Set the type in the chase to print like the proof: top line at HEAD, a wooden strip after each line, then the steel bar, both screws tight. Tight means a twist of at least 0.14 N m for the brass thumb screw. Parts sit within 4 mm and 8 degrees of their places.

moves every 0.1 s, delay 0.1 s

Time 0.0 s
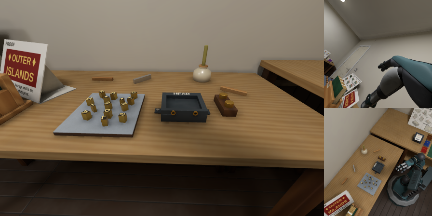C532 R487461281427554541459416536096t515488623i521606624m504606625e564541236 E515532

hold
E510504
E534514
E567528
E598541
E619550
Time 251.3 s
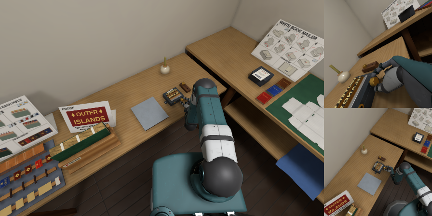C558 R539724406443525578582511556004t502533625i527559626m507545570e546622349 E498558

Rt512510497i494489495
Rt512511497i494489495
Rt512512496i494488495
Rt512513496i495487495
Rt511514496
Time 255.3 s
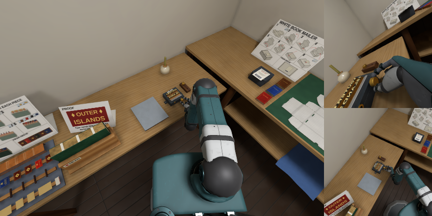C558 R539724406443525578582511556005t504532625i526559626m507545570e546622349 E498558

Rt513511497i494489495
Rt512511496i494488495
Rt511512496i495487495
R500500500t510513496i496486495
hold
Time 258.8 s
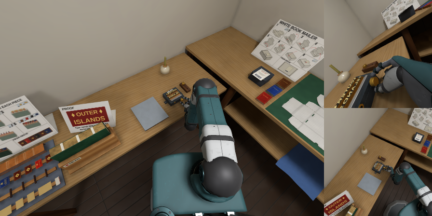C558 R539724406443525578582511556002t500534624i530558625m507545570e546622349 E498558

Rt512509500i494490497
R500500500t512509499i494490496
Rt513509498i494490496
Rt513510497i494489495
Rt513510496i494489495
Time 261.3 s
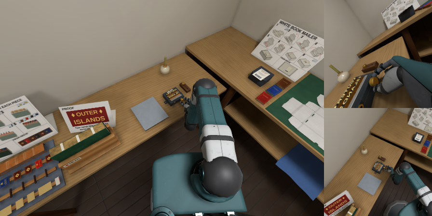C558 R539724406443525578582511556007t505531624i525560626m507545570e546622349 E498558

Rt512513496i494488495
Rt512514496
Ri498486495
Rt504498500i497500499
Rt503495500i499503499
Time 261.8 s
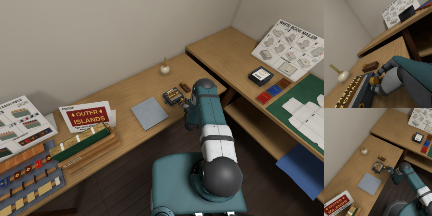C558 R539724406443525578582511557010t512529624i516564626m507545570e546622349 E498558

Rt502495500i500503500
Rt497497500i504502500
Rt490501500i509499500
Rt486505500i513495500
Rt488508500i512493500
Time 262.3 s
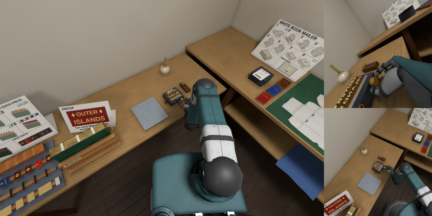C558 R539724406443525578582511556014t505526624i525566626m507545570e546622349 E498558

Rt495508499i505492499
Rt504511499i497490498
Rt510513498i493487496
Rt513509500i494489497
Ri494490497
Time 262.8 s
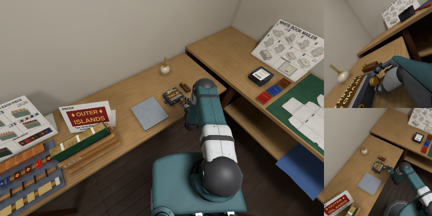C558 R539724406443525578582511556002t501534624i529558625m507545570e546622349 E498558

Rt511509499
hold
Rt511510498
hold
Ri495489495
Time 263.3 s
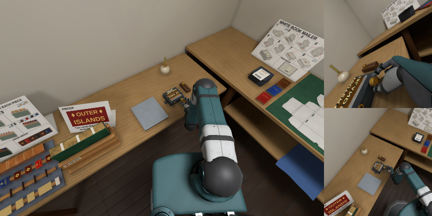C558 R539724406443525578582511556005t503532625i527559626m507545570e546622349 E498558

hold
Rt510511498
Rt507514497i496487495
Rt504509498i498491497
Rt499501499i502499499
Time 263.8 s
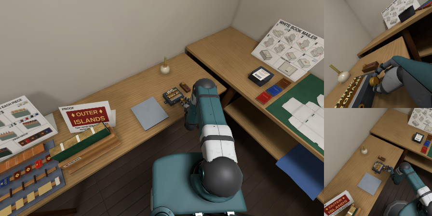C558 R539724406443525578582511556006t505532624i524561626m507545570e546622349 E498558

Rt496496500i504503500
Rt498495500i501504500
Rt504495500i496505500
Rt509495500i491505500
Rt511496500i490503500
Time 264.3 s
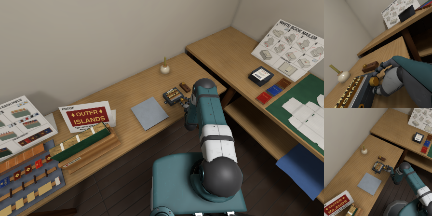C558 R539724406443525578582511556014t505527624i524566626m507545570e546622349 E498558

Rt499501500i501500500
Rt501500500i498501500m499499503
Rt504500500i497501500m499499505
Rt505502500
Rt503506500i498495500
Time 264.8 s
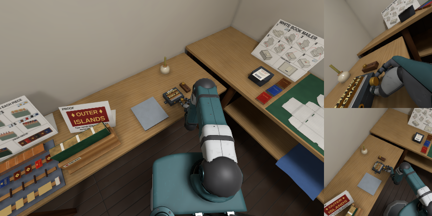C558 R539724406443525578582511556016t513525624i517569626m506544573e546622349 E498558

Ri499494500
Rt501500500i500493500
Rt501502499i500497499
Rt501508498i501492497m500500499
Rt501514497i501488496m500500497
Rt501517495i502485495
R500500500m500500497
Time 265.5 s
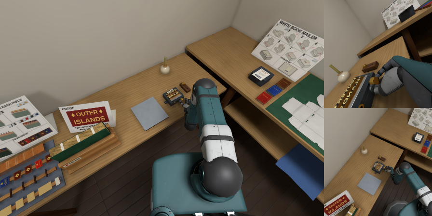C558 R539724406443525578582511556010t514528624i515563625m506544571e546622349 E498558

Rt502516496m500500497
Rt502515496m500500497
Rm500500497
hold
Rm500500497
hold
Rm500500497
hold
Rm500501497
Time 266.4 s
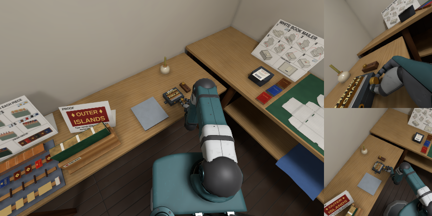C558 R539724406443525578582511556011t515528624i515563625m506544565e546622349 E498558

hold
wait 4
Rt501513497i502488497m500500501
Rt500500499i500501499m500500502
Rt499495500i500505500m500500503
Rt495496500i504504500
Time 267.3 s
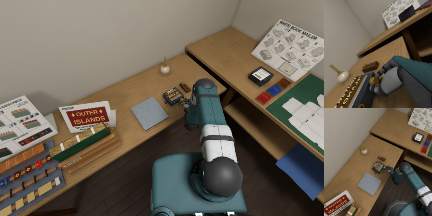C558 R539724406443525578582511556013t514527624i515565625m506545564e546622349 E498558

Rt490500500i510500500m500500502
Rt486505500i514495500m500500502
Rt488508500i512493500
Rt496509500i505492499
Rt505512500i496488498m500500501
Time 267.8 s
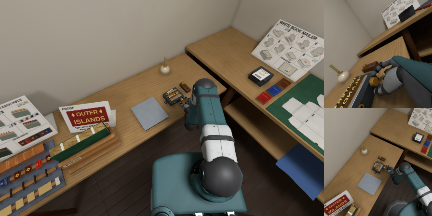C558 R539724406443525578582511556007t499531624i531560625m506545567e546622349 E498558

Rt512514499i492485496
Rt514509499i493488496
Rt513509499m500500501
Rt513510498i493489495
Rt513511497
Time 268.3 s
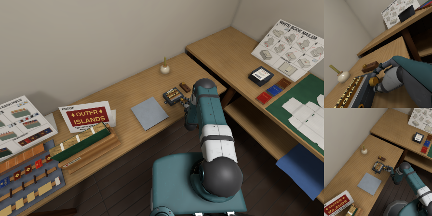C558 R539724406443525578582511556004t503532625i528558626m506545568e546622349 E498558

Rt513512497i493488495
Rt513513496i494487494
Rt513514495i495487494
Rt512515495i496486494
hold
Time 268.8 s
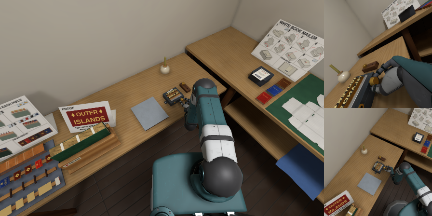C558 R539724406443525578582511556010t510530624i519563626m506545569e546622349 E498558

Rt504499500i497500499
Rt503496500i499502500m500500501
Rt502495500i499503500
Rt499496500i502502500
Rt492499500i507500500
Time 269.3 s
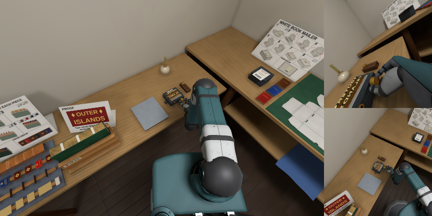C558 R539724406443525578582511556016t514525624i516567626m506545569e546622349 E498558

Rt487504500i513496500
Rt486508500i513493500
Rt492509500i507493499
Rt501511500i499490498
Rt510513499i494487497
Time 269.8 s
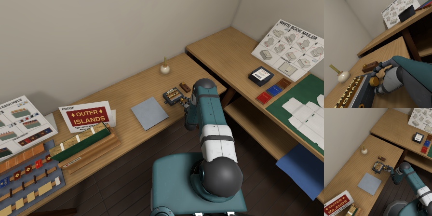C558 R539724406443525578582511556006t499532625i531560625m506545569e546622349 E498558

Rt512514498i492486496
Rt513509499i493489496
Rt514509499
Rt514510498i494489495
Rt514511497
